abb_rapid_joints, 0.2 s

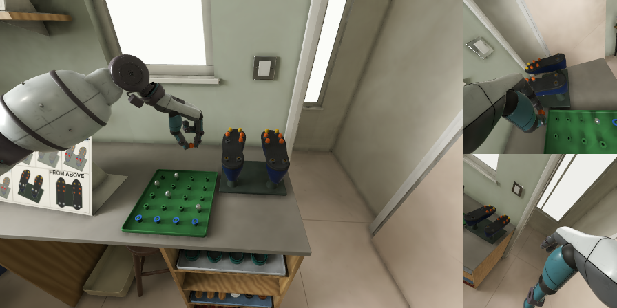R joints 105 82 -17 124 -85 110 -142, 469 -433 469, 0 0 -100, 100 0 0, 119, tips 21 -14 152, 30 130 154, 6 130 155. L joints 103 51 -57 104 92 -74 -13, 735 164 196, 0 -1 -100, -48 88 -1, 1, tips 21 -42 153, 24 -72 155, 9 -56 79. Torso joints 369. Base. Head 3 36. Camera 243 5 515, 81 4 -59, 5 -100 0
T_ROB_R: MoveAbsJ [104.9,82.0,-17.0,124.0,-84.6,109.7,-141.6], vmax, fine, tool0;
T_ROB_R: g_MoveTo 119.0;
T_ROB_R: Set_thumb [21.3,-13.6,151.9];
T_ROB_R: Set_index [29.9,129.6,153.6];
T_ROB_R: Set_middle [5.7,130.3,154.5];
T_ROB_L: MoveAbsJ [103.4,51.3,-57.1,104.3,91.6,-73.7,-12.7], vmax, fine, tool0;
T_ROB_L: g_MoveTo 1.3;
T_ROB_L: Set_thumb [21.2,-42.4,153.0];
T_ROB_L: Set_index [24.0,-72.4,155.2];
T_ROB_L: Set_middle [8.9,-55.8,79.2];
Set_torso [369.1];
Set_base [0.0,0.0,0.0];
Set_head [3.0,36.0];

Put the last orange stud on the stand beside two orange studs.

T_ROB_R: MoveAbsJ [104.9,82.1,-16.9,124.0,-84.5,109.6,-141.6], vmax, fine, tool0;
T_ROB_R: Set_thumb [21.2,-13.5,151.9];
T_ROB_R: Set_index [30.0,129.5,153.6];
T_ROB_L: MoveAbsJ [106.5,45.0,-58.4,99.2,89.5,-74.8,-11.3], vmax, fine, tool0;
T_ROB_L: g_MoveTo 0.0;
T_ROB_L: Set_thumb [24.7,-59.2,147.3];
T_ROB_L: Set_index [26.8,-55.6,149.4];
T_ROB_L: Set_middle [8.9,-56.2,78.7];
